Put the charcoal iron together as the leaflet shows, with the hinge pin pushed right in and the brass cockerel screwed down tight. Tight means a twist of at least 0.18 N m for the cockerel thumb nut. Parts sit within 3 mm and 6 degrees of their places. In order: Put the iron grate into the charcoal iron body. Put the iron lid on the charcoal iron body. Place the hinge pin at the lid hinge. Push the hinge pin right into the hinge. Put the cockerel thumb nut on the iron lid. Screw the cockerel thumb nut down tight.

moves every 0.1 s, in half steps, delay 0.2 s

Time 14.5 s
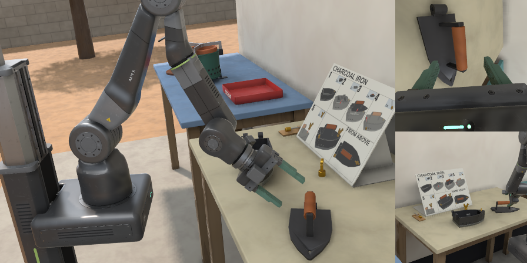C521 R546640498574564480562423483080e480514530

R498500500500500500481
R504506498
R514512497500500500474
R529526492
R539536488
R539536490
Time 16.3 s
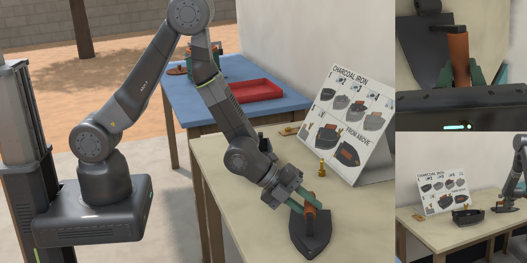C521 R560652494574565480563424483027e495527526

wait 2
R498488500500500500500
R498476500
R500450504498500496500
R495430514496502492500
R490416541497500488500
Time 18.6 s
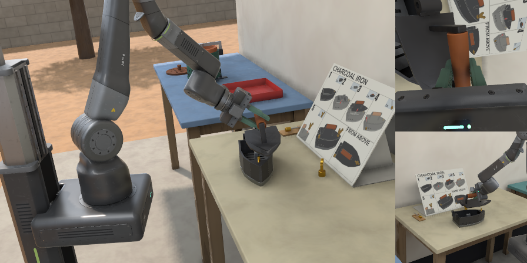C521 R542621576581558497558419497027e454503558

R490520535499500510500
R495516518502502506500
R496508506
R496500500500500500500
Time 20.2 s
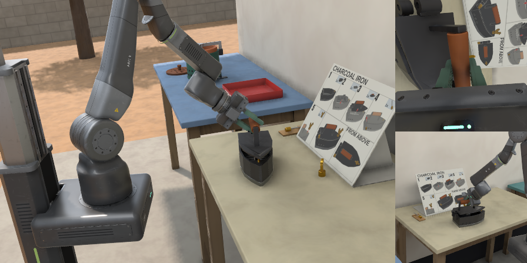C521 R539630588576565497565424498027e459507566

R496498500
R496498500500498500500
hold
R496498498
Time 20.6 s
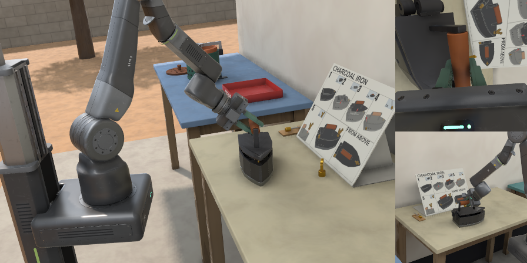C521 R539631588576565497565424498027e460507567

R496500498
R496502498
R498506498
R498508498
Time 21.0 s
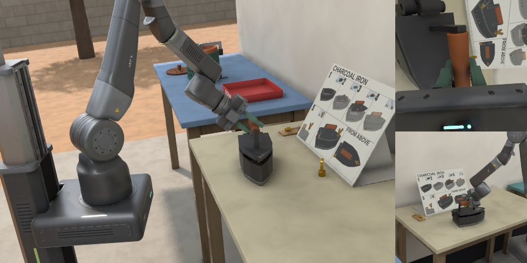C521 R539632588576565497565424498027e461508567

R496508500
R496504500
R496502498
R496500498500502498500
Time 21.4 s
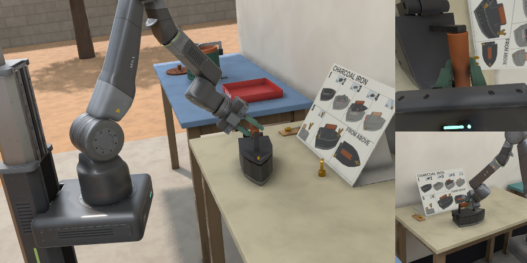C521 R539635588576565497565424498027e463509569

hold
R498498498
hold
R498496498500500500500
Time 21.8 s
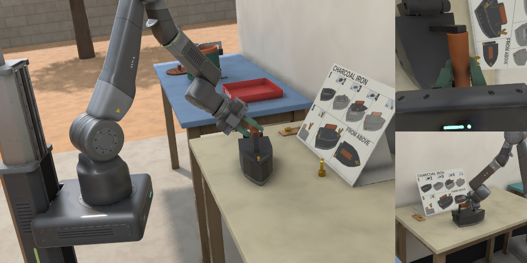C521 R539635588576565497565424497027e463510569

hold
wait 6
R496496498500500500523
R498500498
R500500498498500498500
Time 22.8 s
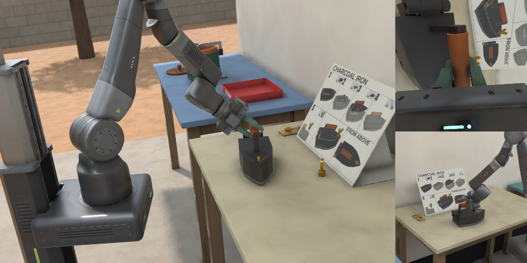C521 R539635588576565497565424497027e463510569

hold
R498498500
R490492499502500500500
R482484499
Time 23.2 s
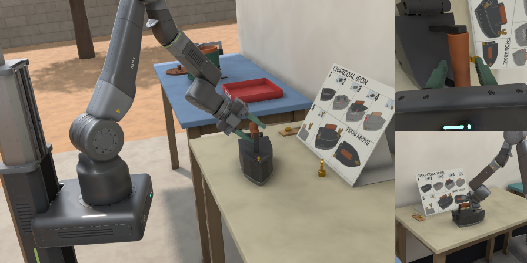C521 R539635588576565497565424498050e463510570

R468472498
R458462502502502500508
R461456518516510501500
R474460537530520504520
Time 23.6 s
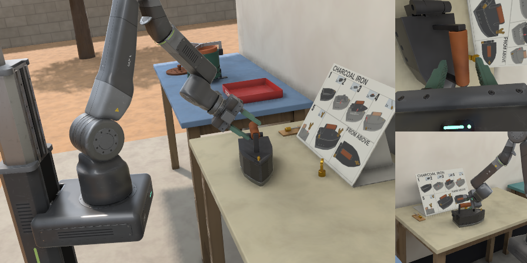C521 R534631588576565497565424497050e459507567

R500476566542528504500
R525496592550532505530
R538514602552534505500
R544522599550532505500
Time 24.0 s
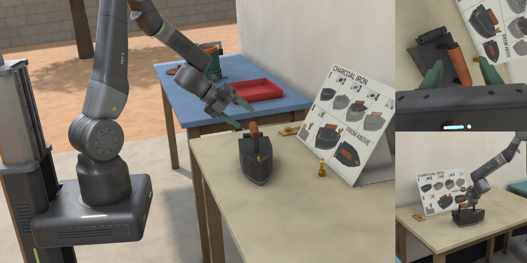C521 R531624600574567501563430467076e451504564

R547526597546530503500
R549530593544528502500
R551536591544528502500
R553538587542528502500
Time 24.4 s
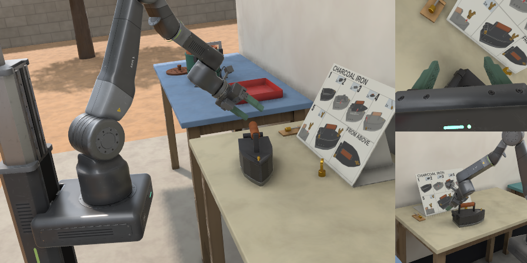C521 R541629622573568507552451430080e461511576

R551542583540526502500
R550544575540524502500
R545542559534520502500
R540538544528516502500
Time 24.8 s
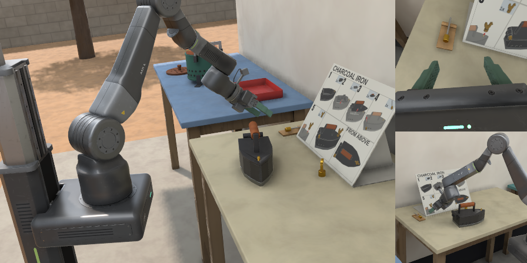C521 R553639642574566513536478409080e471522588

R530532528522512501500
R521526515514510501500
R512516507508506500500
R506506504506502498500
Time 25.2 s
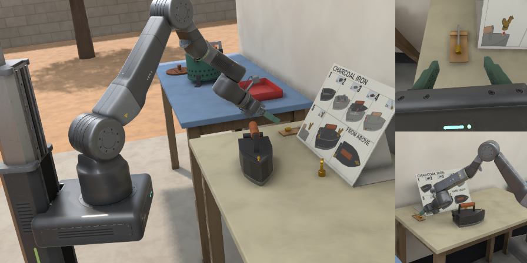C521 R561647651574565517524497403080e479533596

R502502500
R498500498500500500500
hold
hold
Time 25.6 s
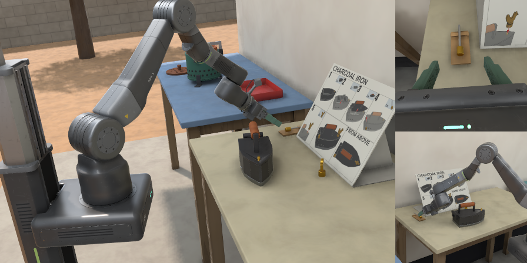C521 R562649652575564517522500403080e481536598

R506504502500500500471
R514512505500502500460
R528522510
R537530512
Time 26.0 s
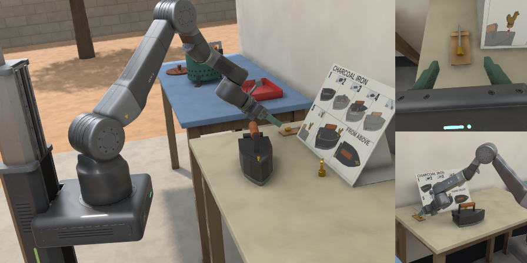C521 R563650652575564517522500402080e481537598

R536530508
R528524506500502500500
R524518503
R520514503
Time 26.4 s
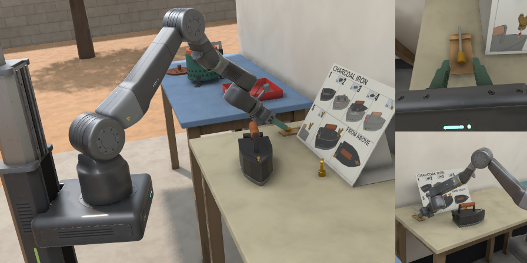C521 R571657655575565516521500402040e487544600

R512510501
R506504500502500498460
hold
hold
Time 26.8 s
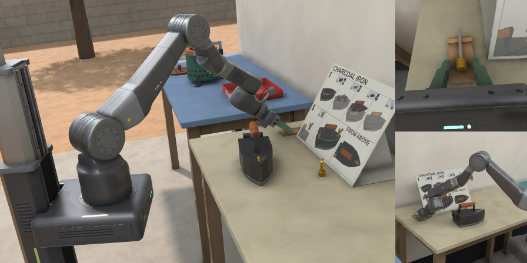C521 R575660655575564516521500402040e490549601

hold
hold
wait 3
R498488498
R498476498
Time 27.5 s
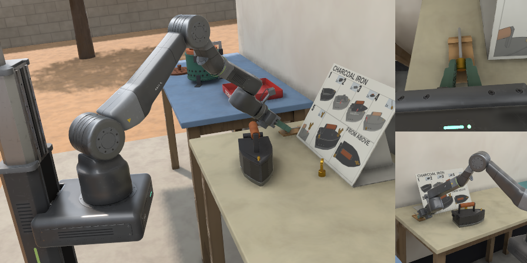C521 R575660656575564516521500402016e490549601

R494454496
R486434493
R463422482498502500500
R438422466
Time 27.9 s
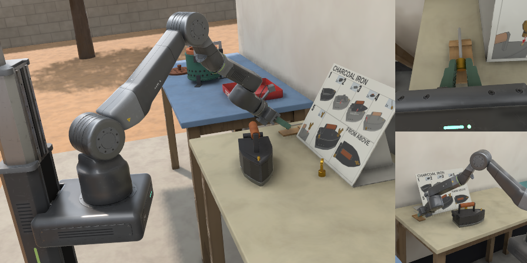C521 R575655655575564516521500402016e489546600

R420434455494506500500
R411450451492508500500
R405466447490510499500
R401474444488510499500
